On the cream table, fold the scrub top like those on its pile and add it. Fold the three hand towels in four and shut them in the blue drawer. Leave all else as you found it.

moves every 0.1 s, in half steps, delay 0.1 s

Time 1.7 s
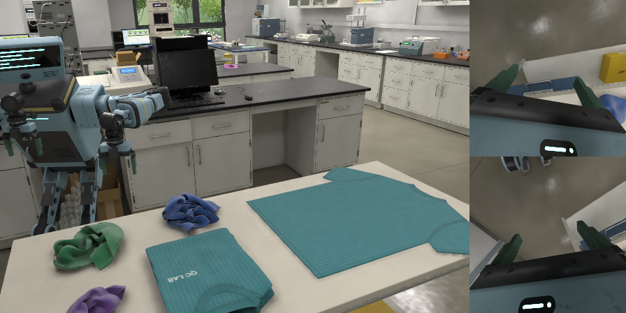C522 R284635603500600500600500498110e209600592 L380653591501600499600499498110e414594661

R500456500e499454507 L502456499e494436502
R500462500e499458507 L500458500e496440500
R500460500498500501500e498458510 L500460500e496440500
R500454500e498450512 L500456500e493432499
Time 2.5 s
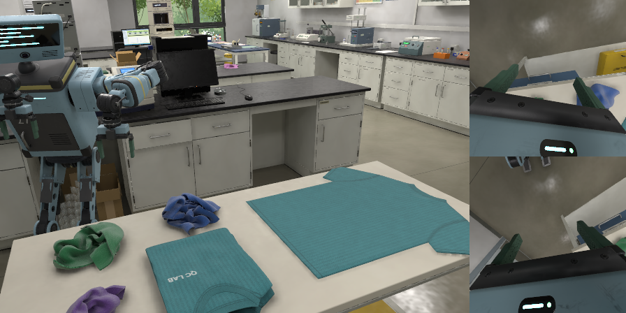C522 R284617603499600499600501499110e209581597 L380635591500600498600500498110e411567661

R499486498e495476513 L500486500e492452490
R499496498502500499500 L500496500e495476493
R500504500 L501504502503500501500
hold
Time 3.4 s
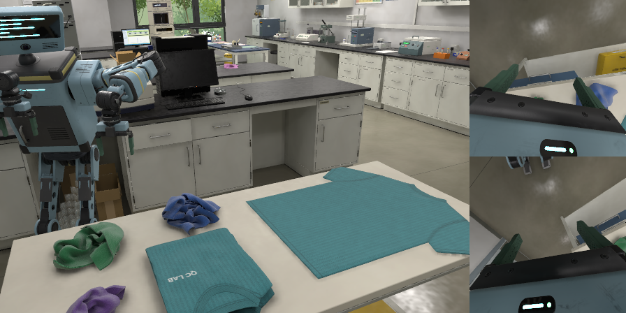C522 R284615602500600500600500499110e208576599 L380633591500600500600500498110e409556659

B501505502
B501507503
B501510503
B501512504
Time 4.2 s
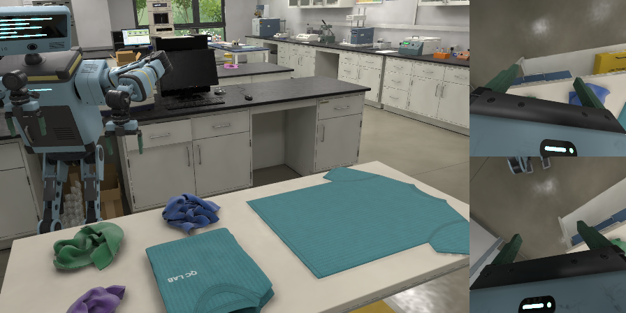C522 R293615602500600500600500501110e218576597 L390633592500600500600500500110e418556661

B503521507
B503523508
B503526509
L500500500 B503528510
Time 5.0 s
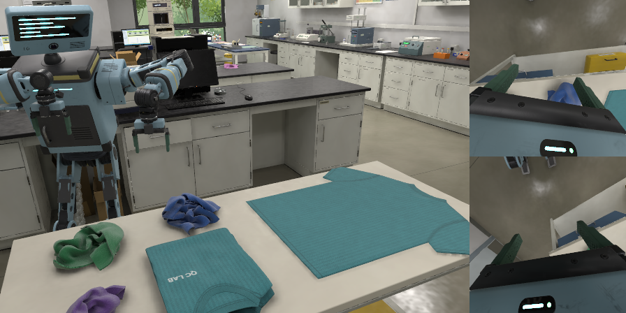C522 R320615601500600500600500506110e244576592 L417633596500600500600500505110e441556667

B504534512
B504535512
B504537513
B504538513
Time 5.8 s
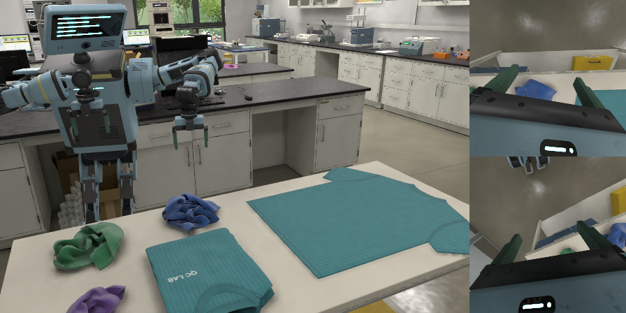C522 R358615602500600500599500513110e284576587 L455633604500600500599500513110e474556676

B504540514
B505540514
B505541514
B504541514
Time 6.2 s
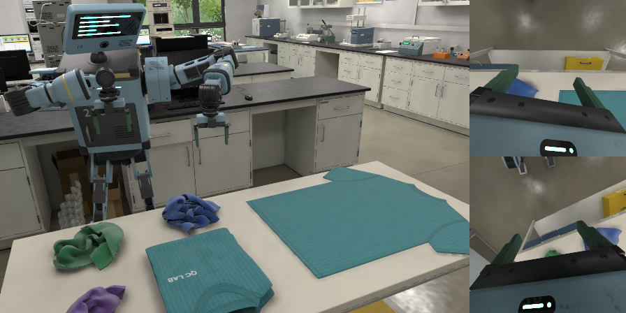C522 R380615604500600500598500518110e306576586 L477633611500600500599500517110e492556683

B504540514
B505540514
B505540513
B504539513
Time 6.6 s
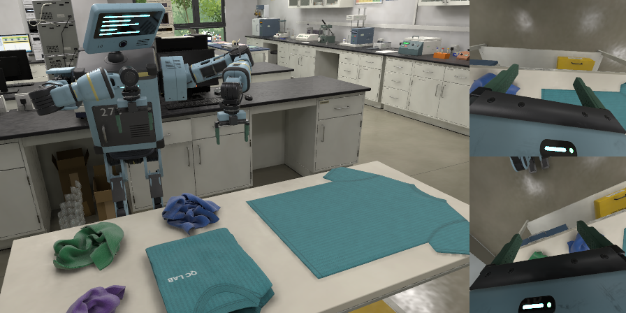C522 R401615606500600500598500522110e328576585 L497632618500600500598500521110e510556691

B504538513
B504538513
B504537513
B504536513
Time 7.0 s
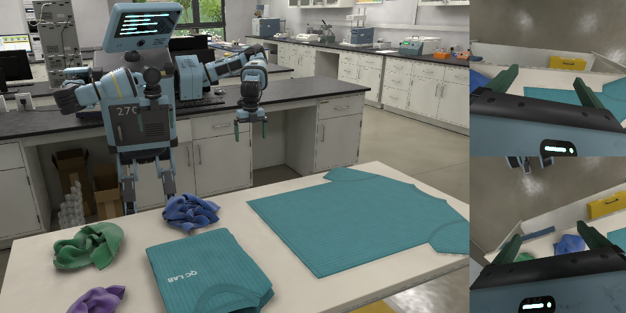C522 R421615610500600500597500526110e349576586 L517632625500600500597500525110e527556698

B504535512
B504533511
B503532511
B503531511
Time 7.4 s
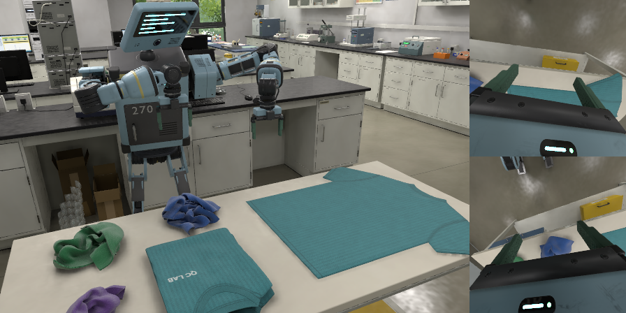C522 R439615613500600500596500529110e368576587 L535633632500600500596500529110e541557706

B503529510
B503528510
B503526509
B503524508
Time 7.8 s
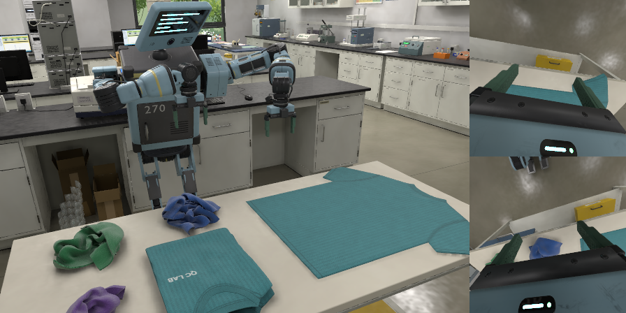C522 R455615617500600500595500532110e384576589 L549633639500600500595500532110e554556713

B503522508
B503520507
B502519506
B502517506
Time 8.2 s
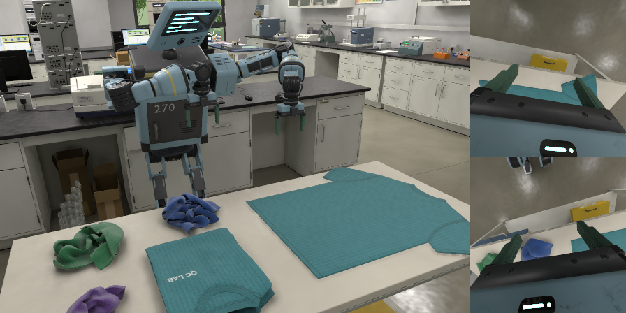C522 R466615620500600500594500534110e397576590 L560633644500600500594500534110e563556718

B502515505
B501512504
B501510503
B501508503
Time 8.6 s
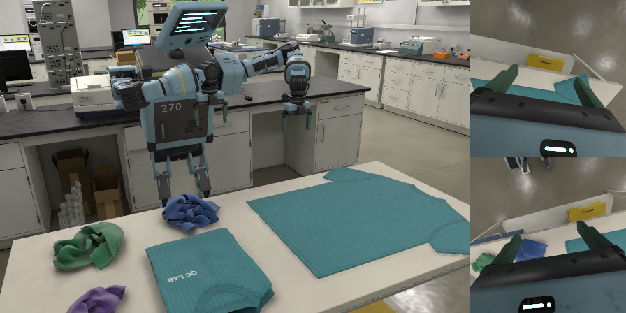C522 R474615623500600500593500536110e405576591 L568633648500600500594500535110e569556722

B501506502
B500503502
hold
hold
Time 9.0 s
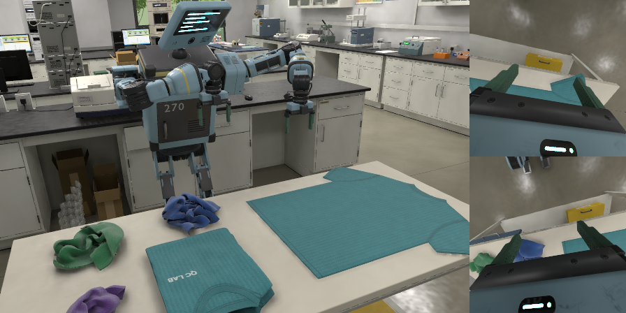C522 R477615624500600500593500537110e408576592 L571633649500600500593500536110e572556724

hold
hold
hold
R488478470e473462492 L499470483
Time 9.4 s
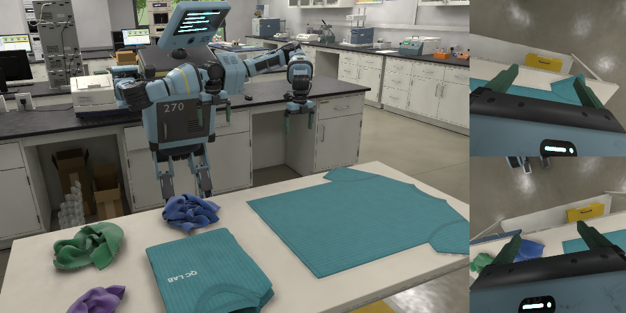C522 R477615624500600500593500537110e408576592 L570632650500600500593500536110e571556724

R473456440e448426489 L498440464
R467446425e442436490 L497426456
R468450427e453466491 L498430458
R470452428e456466494 L500432459
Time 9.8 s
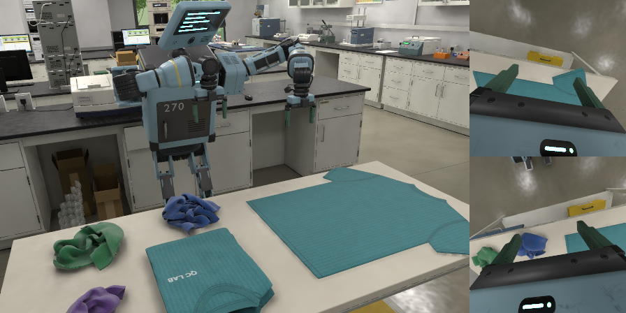C522 R472607613500600500593500537110e399565590 L570622644501600500593500536110e570549719

R473448429e459456500 L502430458
R470446428e458458502 L499428457
R468450429e464456506 L498430458
R470450428e468464507 L499430457
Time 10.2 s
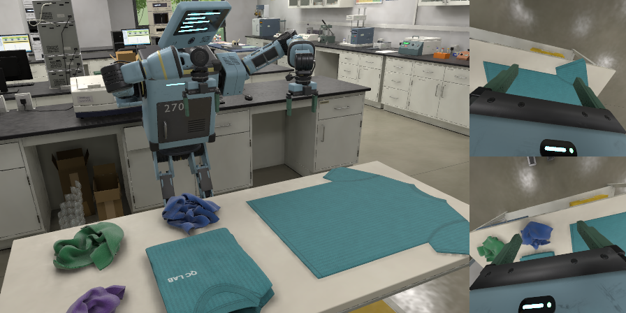C522 R466596598500600500593500537110e390557590 L570607635500600500593500536110e566541711

R470450428e473464509 L500430459500498500500
R470450428e478464509 L500432459
R470448428e484468513 L499430457
R470450428e491464515 L499430457e476482452
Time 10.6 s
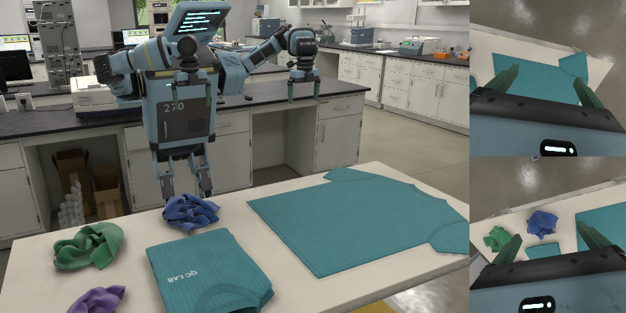C522 R459585582500600500593500536110e384549592 L569591626500600500593500537110e561534702

R470450428e497468514 L499432457e482496451
R470450428e506472515 L500432459e479496448
R475450435e511470517 L501432461e471486451
R483472459e511482511 L498460475e481492465
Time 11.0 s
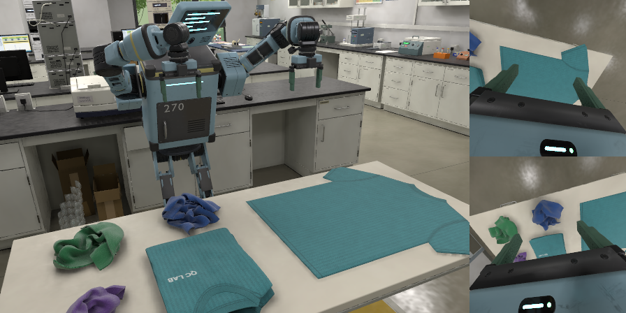C522 R453576568500600501593500536110e384542595 L569578617500600500593500537110e555531692

hold
hold
R503500501
hold
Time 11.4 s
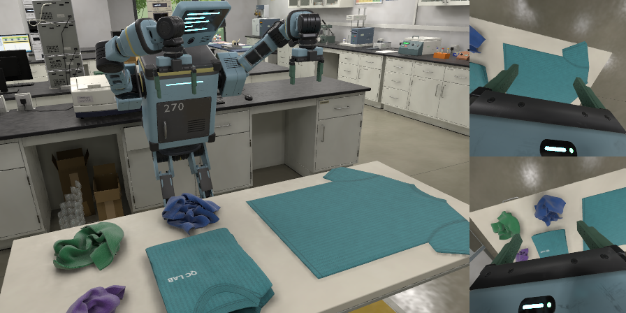C522 R450571561500600500593500536110e386540596 L568571613500600500593500537110e553530687

hold
B501502500
B503505500
B505509500
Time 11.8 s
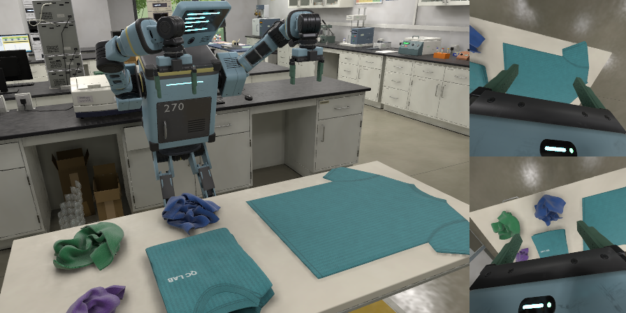C522 R450571561500600500593500536110e386540596 L569571613500600500593500537110e553530687

B507513501
B510517501
B512520500
B513523500
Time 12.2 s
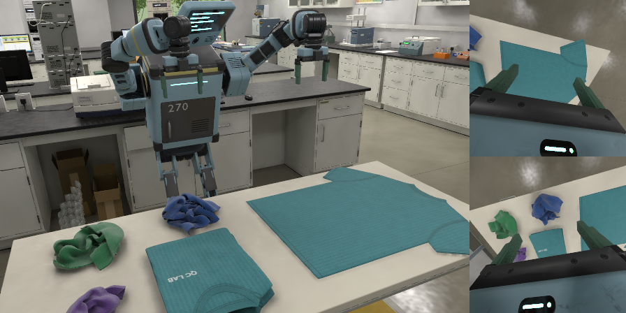C522 R456571560500600500593500536110e392540595 L575571613500600500593500537110e559530687

L502500499 B514526501
B516529501
B518531501
B519533501
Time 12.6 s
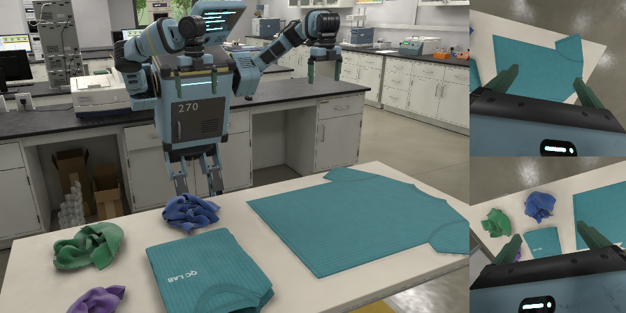C522 R469571558500600500593500537110e405540594 L588570611500600500593500537110e572530685

B520535501
R500500500 B521536501
B521537501
B521538501
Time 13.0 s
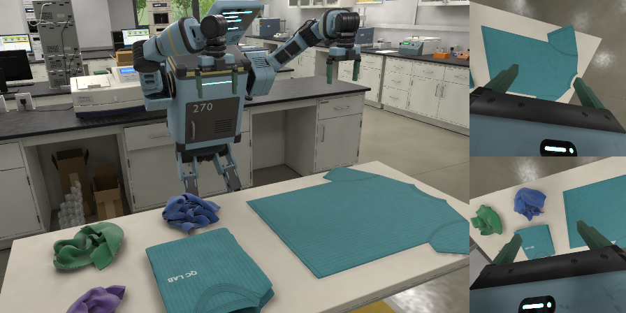C522 R487571556500600500593500537110e422540591 L605571609500600500593500537110e589530683

B522539501
B522539501
B522538501
B521537501
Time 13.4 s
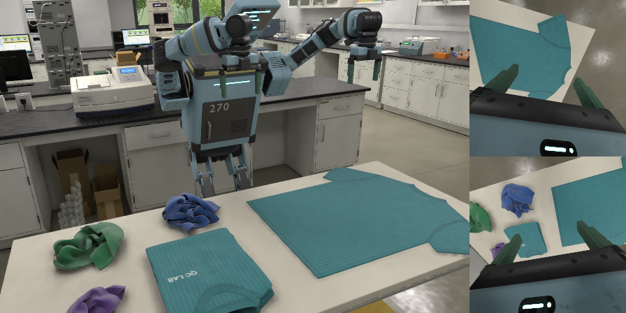C522 R504571554500600500593500537110e442540588 L622571607500600500593500538110e608530681

B520536501
B519535501
B519533501
B518530501
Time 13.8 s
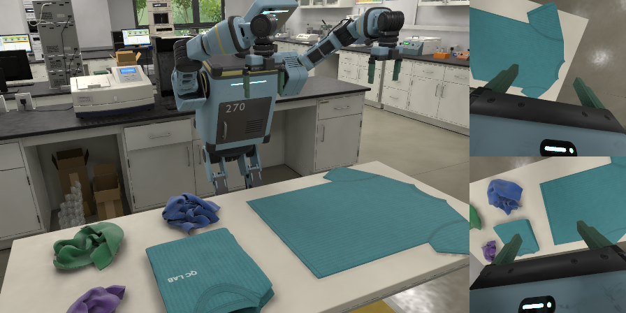C522 R525571551499600500593500537110e460540586 L643571605500600500593500538110e627530679

B516528501
B514525501
B512522501
B511519501
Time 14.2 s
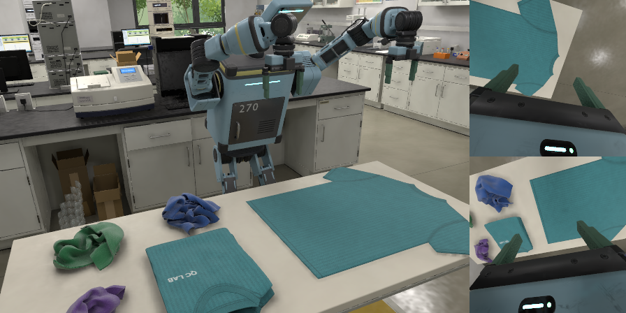C522 R540571549499600500593501538110e475540584 L658571603500600500592500538110e641530677

B509515500
B507511500
B504508500
B502505500
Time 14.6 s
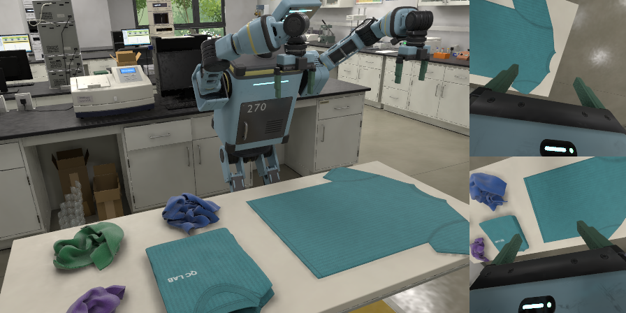C522 R548571548499600500593501538110e483540582 L666571602500600500592500538110e649530676

R499498503499498498500
hold
R497500499500500500500
hold
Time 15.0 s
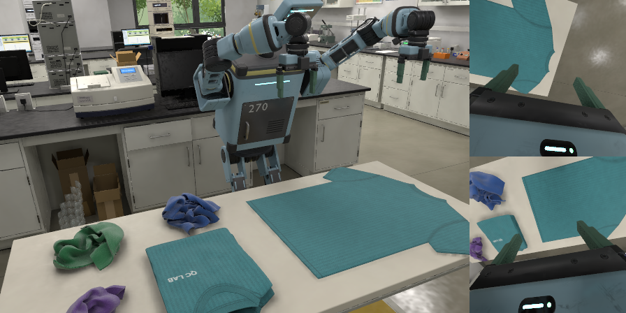C522 R549570548500600500592500539110e484540582 L667571602500600500592500538110e650530676

hold
hold
hold
L502500504
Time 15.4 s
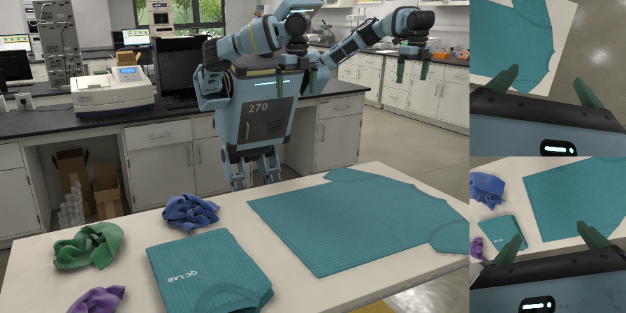C522 R549571548500600500592500538110e484540582 L667571602500600500592500538110e650530676

L508498510
L516498517499500498500
L521498526
L525500533499500498500e506494530
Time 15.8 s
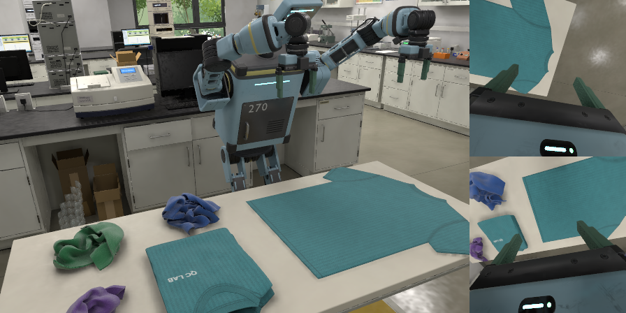C522 R549571548500600500592500538110e484540582 L669570604500600499592500538110e651530678

L528500541499500498500e505492539
L531502548499502498500e508496544
L534506555499502498500e513502551
L535510559499502498500e513504557
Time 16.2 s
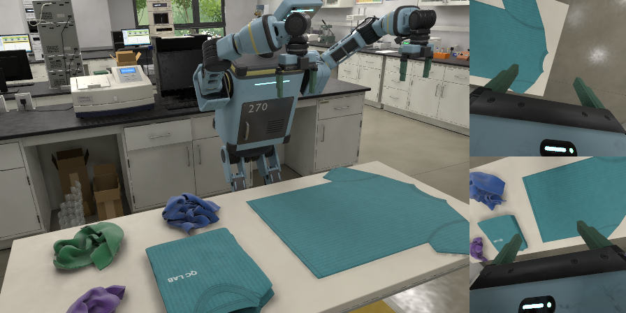C522 R549571548500600500592500538110e484540582 L675570613502600499593499538110e653530686

L533512564498504501500e513506562
L531522569e513512564
L527530571499506503500e515520567
L522536569498508505500e515524567
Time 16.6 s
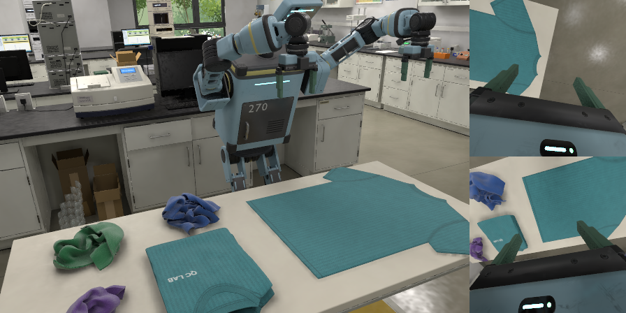C522 R549571548500600500592500538110e484540582 L682574627502600497593499536110e656531700

L517544567499510507500e514530566
L507554564497514508500e514538566
L496562558496516510500e514546566
L486568549494518511500e516554560
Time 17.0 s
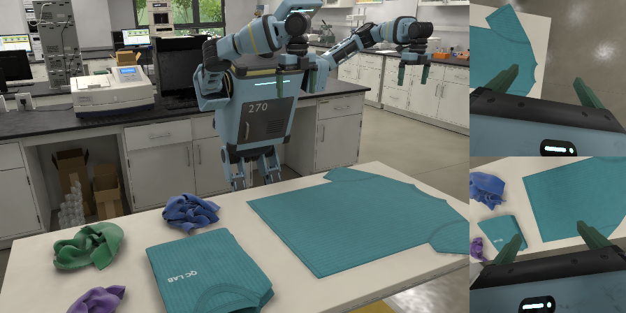C522 R549571548500600500592500538110e484540582 L686583641497600495596504528110e659538715

L477572540495522513500e515558552
L472578531495524513500e514562544
L469580526496522510500
L470576521498520510500
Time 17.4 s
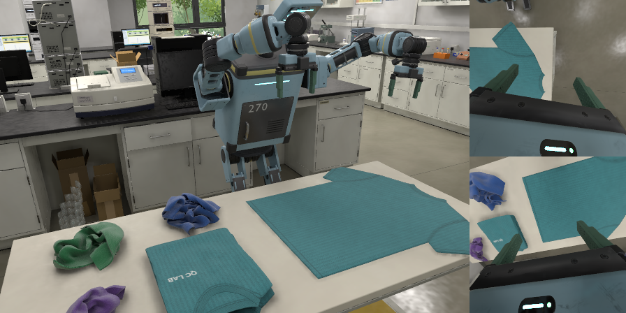C522 R549571548500600500592500538110e484540582 L682600650487599492598514512110e663551727

L466578516501520508500e512564519
L462576507500520506500e513566510
L456574499500524506500e513568501
L451570492500526504500e512564493
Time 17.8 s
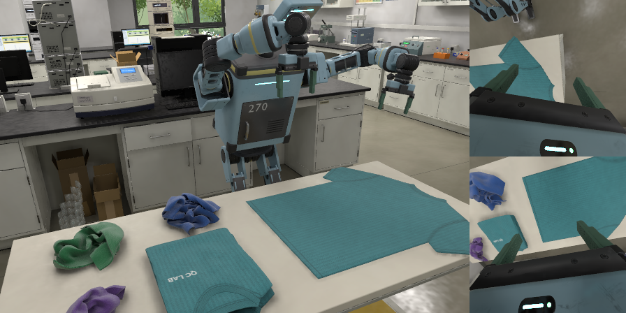C522 R549570548500600500592500538110e484540582 L675617654480598494598520497110e665565731

L446564484499530503500e513562484
L440556475499532503500e512558476
L437550472498534501500e512552471
L436542470496534500500e511544465
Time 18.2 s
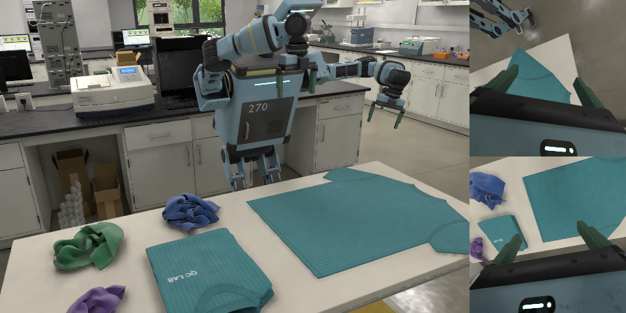C522 R549571548500600500592500538110e484540582 L663631650477597498594522476110e668579728

L435536468495536498500e510536461
L434530467494538496500e509532455
L435522468496536495500e509524455
L439518473495534493500e507518449
